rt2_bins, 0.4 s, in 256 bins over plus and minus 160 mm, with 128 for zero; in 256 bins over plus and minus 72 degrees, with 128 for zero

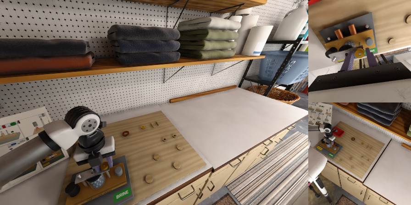R 523 57 151, 0 0 -100, -5 -100 0, 36. Base. Camera 253 -35 557, 79 -33 -51, -39 -92 0

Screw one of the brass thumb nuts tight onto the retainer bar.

0 129 128 128 128 128 214 171 128 128 128
